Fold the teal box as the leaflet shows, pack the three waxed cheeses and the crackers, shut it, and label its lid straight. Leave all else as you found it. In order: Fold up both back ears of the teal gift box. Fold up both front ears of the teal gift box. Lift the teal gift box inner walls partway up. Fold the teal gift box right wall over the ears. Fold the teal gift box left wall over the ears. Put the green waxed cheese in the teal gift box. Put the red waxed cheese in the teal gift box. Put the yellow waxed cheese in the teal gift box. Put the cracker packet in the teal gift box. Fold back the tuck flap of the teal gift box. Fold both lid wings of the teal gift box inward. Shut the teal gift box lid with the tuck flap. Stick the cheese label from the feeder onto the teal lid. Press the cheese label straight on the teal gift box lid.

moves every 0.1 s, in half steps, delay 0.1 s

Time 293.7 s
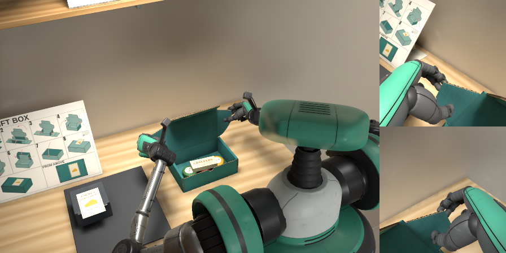C538 R528721549423558526532500595029t515525624i524569626m506569625r490540566l479539560e638698485 L460722516526557578595500468028t515474624i524431625m506431625r490460566l479461560e453719390

Rt501512497i499494498m500495498r500500498l500500498 L502498496t501490497i499503499m500503498r500500498l500500498
Rt500502500i500497500m500497500r500500501l500500499 Lt502481493i499507497m499507496r500500497
Rt500501501r500500501l500500501 Lt503475490i498512496m499512495r500500497l501500497
R500500500t500502500i500499500m500499500r500500501l500500501 Lt502483492r500500497
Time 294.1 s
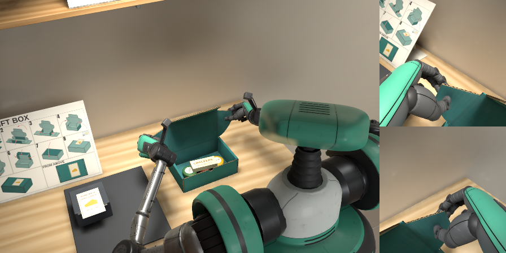C538 R528721548423558527532500595017t515532623i523563625m506564624r490540566l479539559e638698485 L460722515526557578595500468006t516459620i523439623m506436623r490460564l479461558e453719390

Rt501517494i499493497m500493497r500500497l500501498 Lt501489496i500506499m500511496r500500497l501499498
Rt502523491i499490496m500490495l501500497 Lt502488496i500506499m500513496r500500497l500500498
Rt501514495i499494498m500493497r500500497l501501497 Lt502489496m500512496r500500497l500500498
R500500498t501501501i500500501m500495499r500500497l501501497 Lt501490497i499506499m499511497l500500498
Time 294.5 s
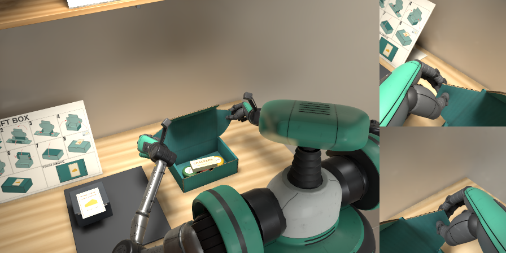C538 R528721548423558526532500595002t515542620i523556622m506561624r490540563l479539557e638698485 L460722515526557578595500468000t516456620i523443623m507439623r490460560l479460555e453719390

Rt501498501i500502501r500500497 Lt500495499i500503500m499508498r500499497l500499498
Rt501498501i500500501m500496499r500500497l500500498 Lt500500501i500501500m499506498l500499498
Rt501497501i501501501r500500497l500500498 Lt500503501i500499500m500504498l500499498
Rt501496502i501501501m499498500r500501498 Lt500504502i500498501m500503499r500499499
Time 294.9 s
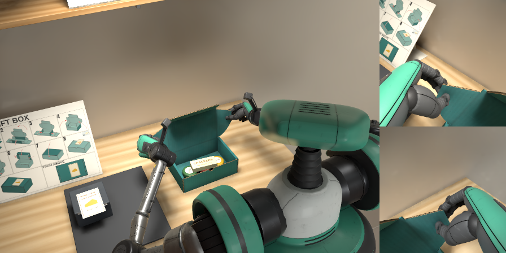C538 R528721548423558527532500595005t515540622i523557624m507561624r490540560l479540554e638698485 L460722515526557578595501468002t516458621i523443624m506439625r490459557l478459552e453719390

Rt501498501m499497499 Lt500503501r500498500l500499500
R498500500t501508498i499497499m499494498r500501500 Lt501493498i500503500m499506498l500500501
Rt502518493i498492497m500490496 Lt503483493i499508497m499510496
Rt503520492i498492497m500489495r500501499l500501499 Lt503483493l501500500
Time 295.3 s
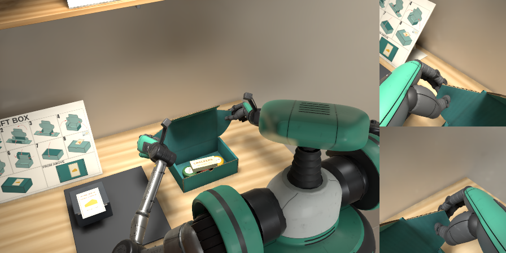C538 R528721548423558526532500595005t515539623i523556624m506560625r490541559l479540553e638698485 L460722515526557578595500468003t515459622i523444624m506439625r490457557l478459552e453719390

Ri499493497m499488494 Lt503483493i499507497m500513495r499500499
Rm499488495r499501498l500501499 Lt503484493l500499499
Rl500501499
Rt503518493i499494498r500501498 Lt503483493i499507498r500499499
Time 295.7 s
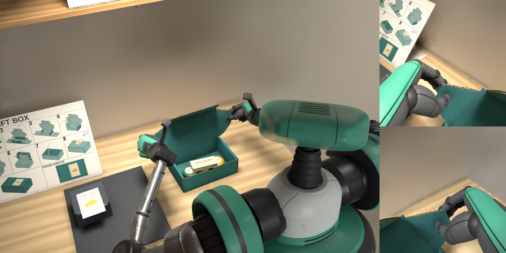C538 R528721548423558526532500595001t515541622i522554623m506559624r490542557l478542552e638698485 L460722515526557578595500468000t516458622i523445623m507441625r490457556l478458551e453719390

Rt503518492i499493498m499488494r500501499
Lm498513494
Lt503482492i498508497m498514494
hold
R502500502
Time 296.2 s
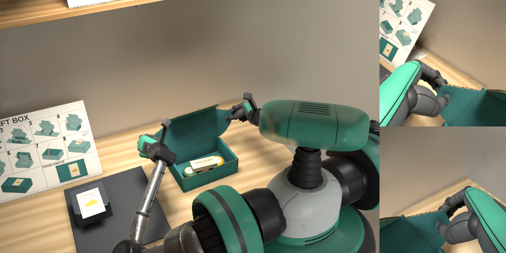C538 R528721548423558526532500595001t515541622i523554624m506559624r490543556l478542551e638698485 L460722515526557578595500468000t515458622i523445624m506441625r490457556l478458551e453719390

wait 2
R502504500 L500504500
R502508498 L500508498
R502510498 L502512496
R502514496 L504516496
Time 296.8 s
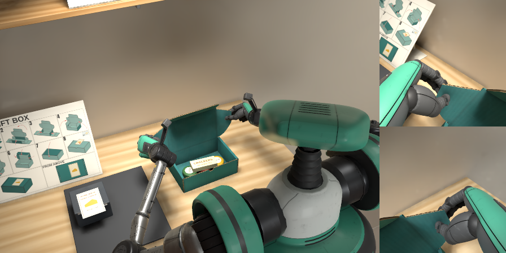C538 R528721547422557526532500595000t516541622i523554624m506558624r490543556l478542551e638698485 L460722515526557578595501468000t516458622i523445624m506441625r490457556l478458551e453719389

R503516488500506500500 L510518493500494500500e502506494
R501518476502512500500 L519518487502488500500
R498518466504518502500 L529518482502484500500
R492516461504518502500m499486494 L537518482504482500500
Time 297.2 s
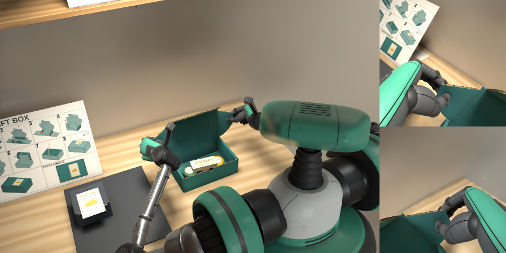C538 R529722544423556532537498593000t516542622i523554624m506559624r490543556l478542551e639700484 L462722512521555581596503473000t516457622i523445624m506441625r490457556l478458551e453720388

R486514457504518504500 L543516486504482500500t503483492m500515492
R480512459504516504500t501515494i499492497 L545514491504484500500
R484510473 L532512498
R489508489i498491496m500491495 L516508503500496498500m498511495
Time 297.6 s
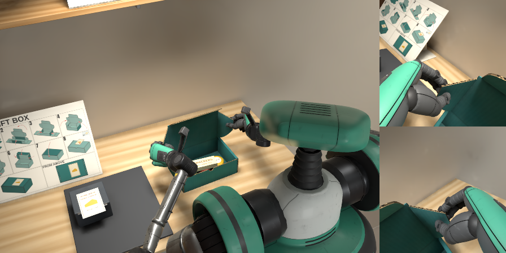C538 R528723536427553543548495588000t518542622i523555624m505555623r490543556l478542551e635705483 L469724508510553584599505485000t518456622i523444625m507444624r490457556l478458551e459726388

R492508500498500500500
Rt499517492m501493496e494496504
hold
Lt499483492i498510496
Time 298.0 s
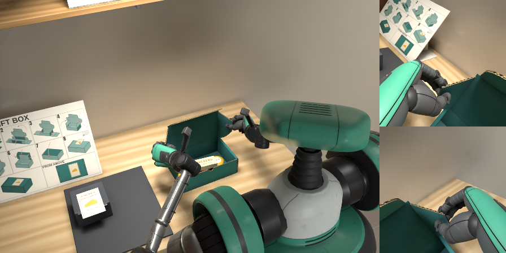C538 R528723536427552544549495587000t518542622i522555624m506555623r490543556l478542551e634705483 L470724508510552585599505486000t518456622i523444625m506444624r490457556l478458551e460727389

hold
Rt498516493i499490496
R490506497498500500500t498514495i499491497m499493498 L504506506t499485494i499508497m499509496
R479502489496506500500t497511496i499493498m499495498 L519502511498494498500t499488495i500507498m500508497
R461496482494512500500t497509497i499494498 L535498518496488496500t499490496m500507497
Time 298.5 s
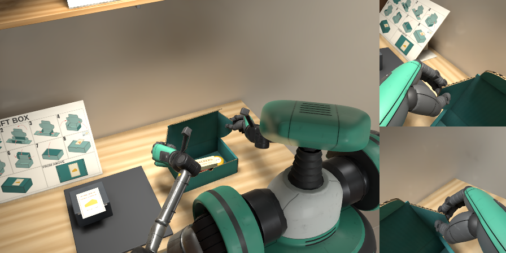C538 R528723536427553544549496587000t518542622i523555624m507555623r490543556l478542551e634705484 L470723508510552585599505486000t518456622i523444625m506444624r490457556l478458551e460727389

R449494481494518500500t496508497i499494498m500497499 L545496525496482496500t498491496i499506498m500506497
R449494483496518498500t496508497i499495498m500499500 L540496528496482496500t497491496i499505498m500504498e542508567
R463496488498512498500 L529498522496488498500t496491496m500502499
Rt495508497m500499500
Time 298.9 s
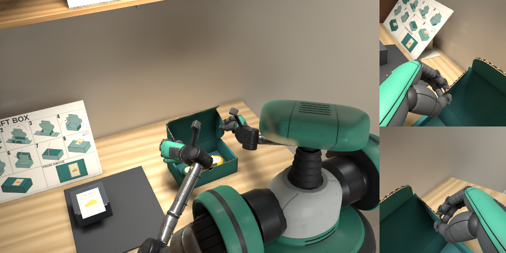C538 R521722533433555551559498581002t518540623i523559625m506555623r490543556l478542551e622709486 L476722512501554584600502498001t519459623i523441625m506445623r490457556l478458551e467729399

Rt495507497 Lt495491496
L510502505m500503499
Rm500498499 Lt494492497i500507498m500502499
Rt495506497
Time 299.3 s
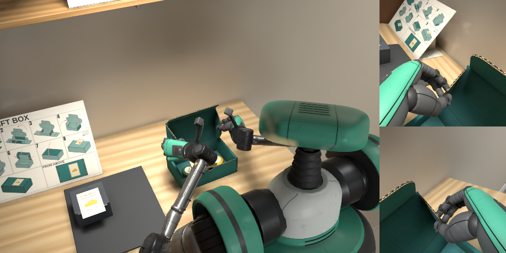C538 R520721533435555553562498579003t517540623i523561626m506556624r490543556l478542551e618710486 L477722513498555583600502501002t519459623i523439626m506444624r490457556l478458551e469729402

R490502493 L510504503502504500500
R495514482506494504500 L515516491506504502500
R504530468512494507500e521510487 L519530477512504505500
R510542461516494507500e531514484 L520540469516506507500
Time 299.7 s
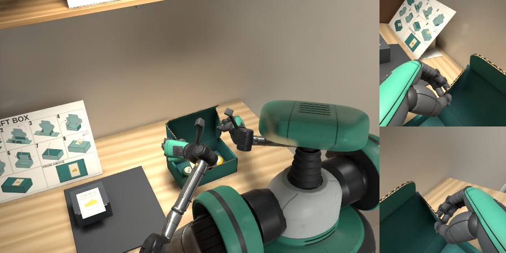C538 R520722532435554553562497579004t516539623i523561626m506556624r490543556l478542551e619710486 L478723512497553584600503501003t518459623i524438626m507443624r490457556l478458551e469730401

R512546465518492509500m500499500 L516546469518508509500
R513550475522486509500 L509550474519514511500
R513552483526482507500e548520471 L503552480523518513500
R515554487528480508500e546524463 L501552482523520515500
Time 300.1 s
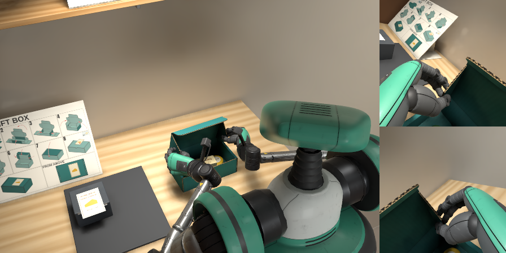C538 R524729526430542558559490580004t515539623i524561626m506556624r490543556l478542551e626713482 L480730505497542591599510499003t516459623i525438626m507443624r490457556l478458551e467733389

R513550487526480507500t499506498e540526462 L501550482523520515500
R507534488518486505500e525516475 L503532488515514511500
Re511508489 Lt500491497i498509498m499502500
R498504498500496500500t500507498i498490497
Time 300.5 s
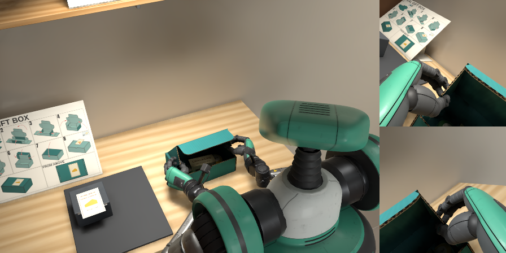C538 R527737524422528556552479583005t514539623i524560626m506556624r490543556l478542551e634717476 L480738501503528596597522491003t515459623i525438626m507443624r490457556l478458551e464732378

hold
Rt501508498i498489496
Rt501506498i499491497m500500499
Rt500502499i500497499m500499500
R496502498t500499500i500501500m500501500
Rt499498500i499501500m500502501 Lt501491496
Rt499498500i499502500m500503500
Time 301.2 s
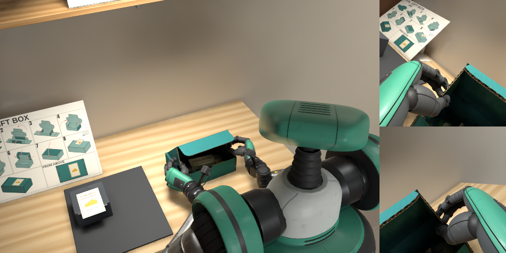C538 R527737524422528555551479583006t515538623i524561626m506556624r490543556l478542551e634717475 L480738501503527596597522490003t515459623i524438626m506443625r490457556l478458551e464731378

Rt499497500i500502500m500503500
Rt500495500i500504499m500505500r500499501l500499501
Rt501494500m500505500r500500503l500500503 L504502502
Rt501495501m500504501r500499504l500499504 Lt501491497i498510497
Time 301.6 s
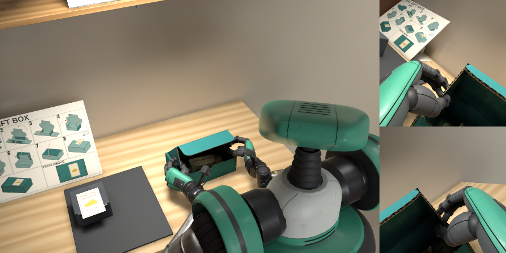C538 R526737523421528555550479584014t514534624i524565626m506560624r490543556l478542551e634717475 L480738501504527596597522490003t515459623i524439626m506443625r490457556l478458551e464731378

Rl501498506
Ri500499500r500497504l501498504
Rr500498504l501499503 Lt501490496i498511496
hold
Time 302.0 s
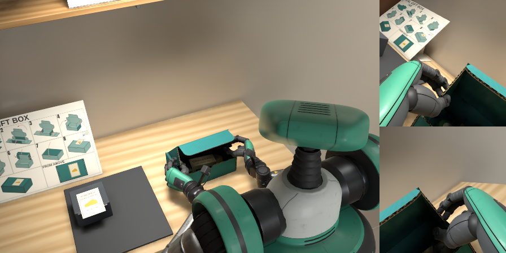C538 R526737523421528554550479584021t515529624i524567625m506564625r490541561l478540557e634717475 L480738501504527596597522490003t516459623i524439626m506443625r490457556l478458551e464731378

Rr500500502l500500501 Li498510497
Ri500499501r500500502
R506498498t500497500i500502501m500503500
R533484488500500498500t500491500i500508500m500509500e537496482
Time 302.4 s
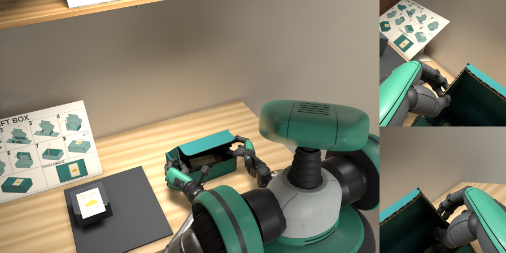C538 R526737523421528554550479584021t515529625i524567626m506564625r490540565l478539559e634717475 L480738501504527596597522490003t516459623i524439626m506443625r490457556l478458551e464731378

R561468477500498494500t500486500i500514500m500514500e567478476
R565460476499494486500t500487500m500513500 Lt501490496i498511496
R547458483497490480500
R527460491495486474500
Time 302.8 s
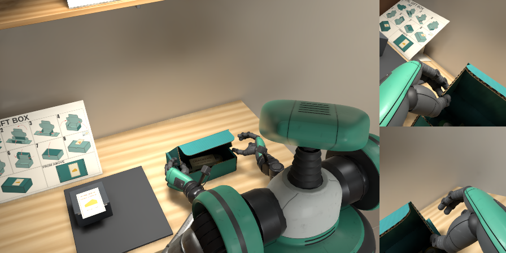C538 R537731519422534552546476585050t515515625i524580626m507579625r490540566l478539559e645713472 L480738501504527596597522490003t516459623i524439626m506444625r490457556l478458551e464731378

R514462497494484468500
R508460498494482466500
R508462498494482466500
R508462498496482466500 Lm501500500
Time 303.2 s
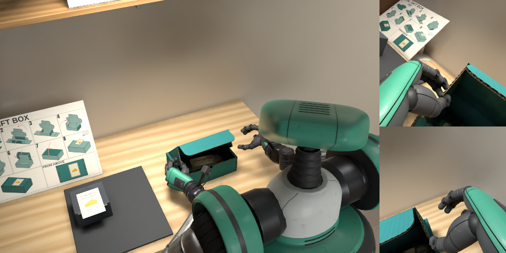C538 R540724518426553542530471591053t515513625i524581626m507581625r490540566l478539559e652702473 L480738501504527596597522490002t517459623i524440626m506444624r490457556l478458551e464731378

R508462498496482466500
R508462498494482466500
R506462498494482466500
R500464496496482466500
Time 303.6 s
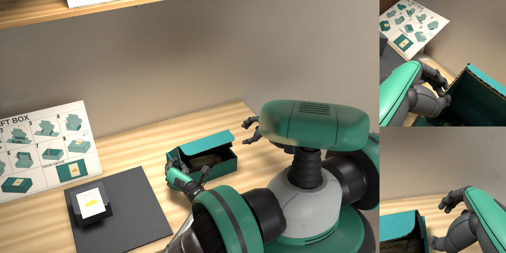C538 R542718517436571531511469594053t515513625i524581626m507581625r490540566l478539559e656693475 L480738501504528596597522490003t517459623i524440626m507443625r490457556l478458551e464731378

R492468496498484464500
R478476493498484464500e464490534
R462480492500484464500e447498545
R454484491504482464500
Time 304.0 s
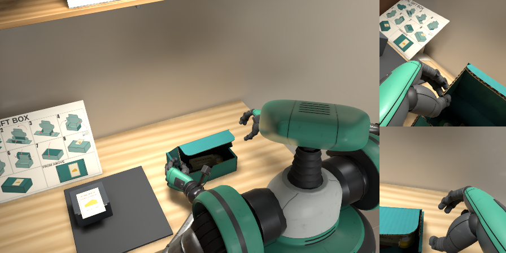C538 R540712516453585523492469595053t515513625i524581626m507581625r490540566l478539559e652689479 L480738501504528596597522490003t517459623i524440626m507443625r490457556l478458551e464731378

R449486489506482464500
R449486489506484466500
R447488489504484466500
R443488489502484466500
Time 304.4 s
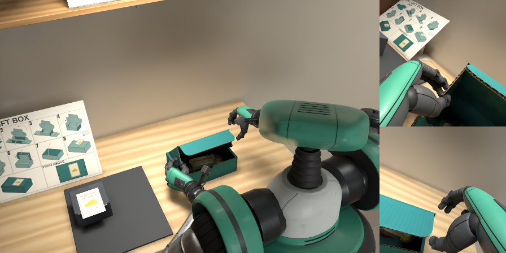C538 R531710513472593522473470591053t515513625i524581626m507581625r490540566l478539559e637690488 L480738501504528596597522490003t517459623i524440626m507443625r490457556l478458551e464731378

R437490486500486470500e408478533
R425492482495490476500e400470528
R413496477489494481500e389474520
R399498474483496485500e377484509
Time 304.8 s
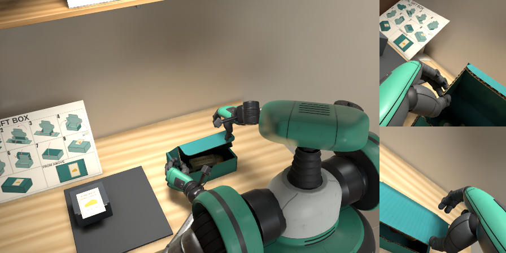C538 R517708510490598519459478589053t515513625i524581626m507581625r490540566l478539559e618686495 L480738501504528596597522490003t517459623i524440626m507443625r490457556l478458551e464732378

R399500474479498489500e382488497
R433500482486500493500
hold
Lt502490496i498509497m499504498
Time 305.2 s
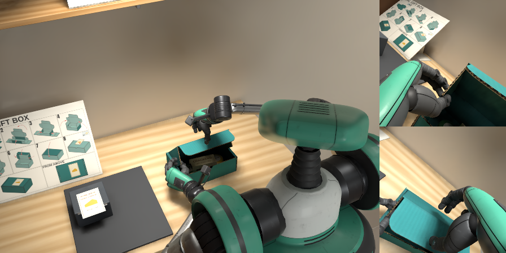C538 R501709505498600508457492590053t515513625i524581626m507581625r490540566l478539559e596683495 L480738501504527596597521490003t517460623i524440625m507444625r490457556l478458551e464731378

R504500500
R500504502500500502500
R497520510502500502500
R497538516506500504500
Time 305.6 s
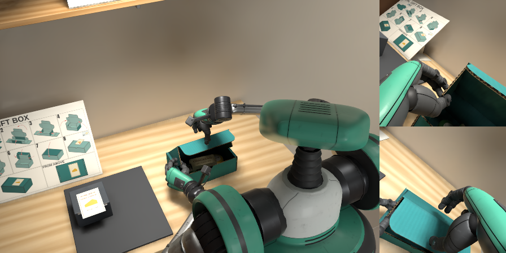C538 R501709505497600508457491590053t515513625i524581626m507581625r490540566l478539559e596683495 L480738501504528596597522490002t518459623i523440625m506444624r490457556l478458551e464731378

R499552512514500507500
R502552504520500509500 Lt499490496m500502499
R502536498
R500516498506500502500
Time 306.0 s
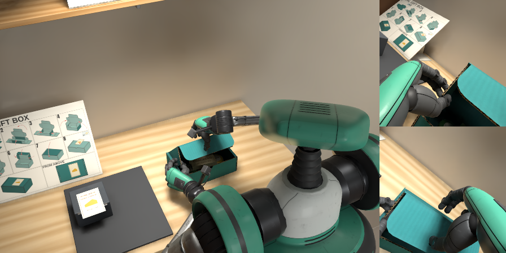C538 R501719507492598518458481589053t515513625i524581626m507581625r490540566l478539559e599688495 L480738501504528596597522490002t517459623i523440625m506444624r490457556l478458551e464731378

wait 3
R502502500t501500500 Lt500492497i499507498m500501500
Lt500497499i500502499
Lt500501500i500499500m500499500
Lt500501500i500499500m500498500
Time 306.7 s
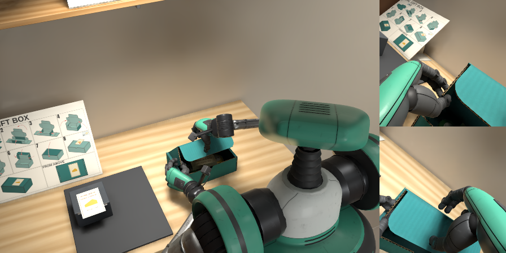C538 R501719507492598519458480588053t515513624i524581626m507581625r490540566l478539559e599689494 L480738501504528596597522490004t517461623i523439625m506444624r490457556l478458551e464731378

Rt500499500 Lt500502500i500498500m500497500
Lt500502500i500498500m500497500
L500500500t500507500i500494500m500494500r500501501l500501501
Lt499512501i500491500m500490501r500500503
Lt499511501i501494500m500491501r500501504l501501503
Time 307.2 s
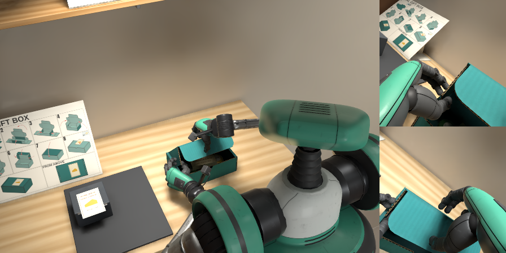C538 R501719507492598519458480588053t515513624i524581626m507581625r490540566l478539559e599689494 L481738501504528596597522489014t517466623i523434625m506438624r490457557l478458552e464731378

Lt499507501r500503505l501502506
Lt499504500r500502506l500501504
Lt499502500m500499500l500500503
Lr500500502
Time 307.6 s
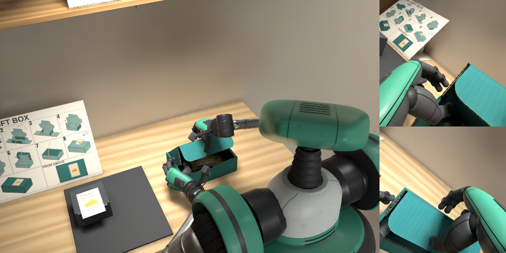C538 R501719507492598519458480588053t515513624i524581626m507581625r490540566l478539559e599689494 L481738501504528596597522489030t515475624i524430625m506431625r490460563l478460557e464731378

Lr500500502l501500501
L500498498l501500501
Rt500499500
L498498496l500501501
L497494488
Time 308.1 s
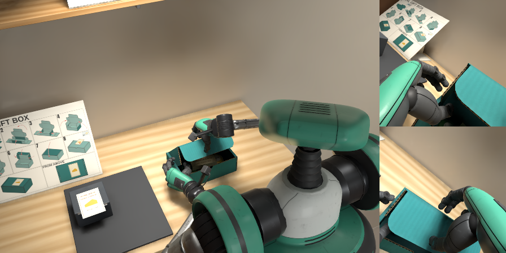C538 R501719507492598519458480588053t515513624i524581626m507581625r490540566l478539559e599689494 L480738501504528596597522489031t515476624i524430625m506430625r490460566l479460559e463731378

L491488473
L485478453498502498500e468474462
L477474443496504498500e457462449
L476478461490508493500e456456459
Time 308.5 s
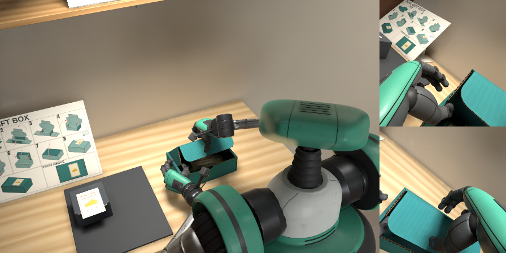C538 R501719507492598518458480589054t515512624i524581626m507581625r490540566l478539559e599689494 L479736496505528596597521489031t515476624i524430625m506430625r490460566l478461559e460729373

L478490491483514487500
L481498513477520483500
L481504521475522483500
Rt500501500 L481504523475522483500
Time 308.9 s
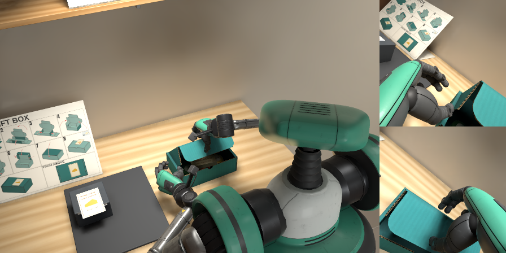C538 R501719507492598519458480588054t515512624i524581626m507581625r490540566l478539559e599689494 L474734492516537591597511479031t515476624i524430625m506430625r490460566l478461559e452720367

L480506527475520483500
L486512541479516485500
L493518552485512489500
L498516540492506494500
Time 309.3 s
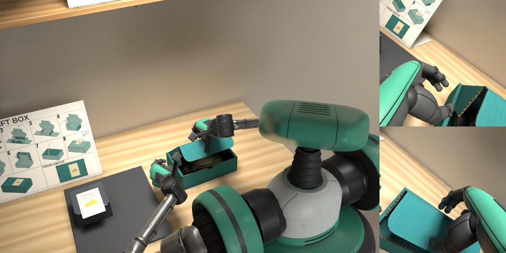C538 R501719507492598519458480588054t515512624i524581626m507581625r490540566l478539559e599689494 L471736498533548581594495465031t515476624i524430625m506430625r490460566l478461559e447713371

hold
Rt500502500
L500498498500500500500
hold
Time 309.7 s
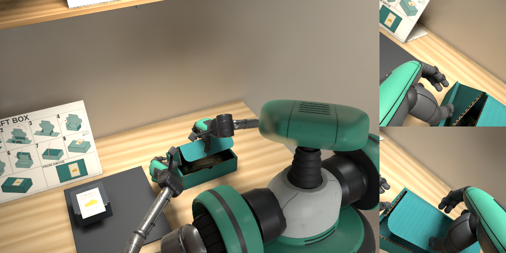C538 R501719507492598518458480588054t515512624i524581626m507581625r490540566l478539559e599689494 L471738503537550579592491462031t515476624i524430625m506430625r490460566l478461559e447714375

Rt500502500
L502504502
L502516502e500502504
L502530504e504506504
